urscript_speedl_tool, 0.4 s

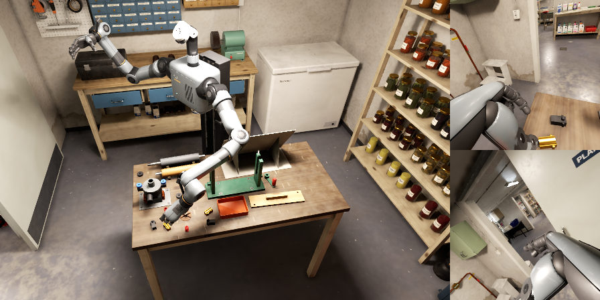R -749 658 1527, 27 29 -92, -96 -1 -29, 96, tips 17 -13 122, 29 106 123, 6 107 125, -18 107 121. L -251 1151 826, -30 90 32, 61 -7 79, 22, tips 16 -20 124, 26 -73 125, 6 -43 75, -13 -40 67. Base. Camera 1288, 1 66 75, 100 -1 0

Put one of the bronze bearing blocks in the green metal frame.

speedl(in_tool([0.000, 0.000, 0.000, 0.00, 0.00, 0.00]), a=5) # right
rq_move(0) # right
set_thumb([0.000, 0.000, 0.000]) # right
set_index([0.000, 0.000, 0.000]) # right
set_middle([0.000, 0.000, 0.000]) # right
set_ring([0.000, 0.000, 0.000]) # right
speedl(in_tool([-0.062, -0.009, 0.131, 0.00, 0.00, 0.00]), a=5) # left
rq_move(195) # left
set_thumb([0.000, 0.000, 0.000]) # left
set_index([0.000, 0.000, 0.000]) # left
set_middle([0.000, 0.000, 0.000]) # left
set_ring([0.000, 0.000, 0.000]) # left
set_base([0.000, 0.000, 0.000])
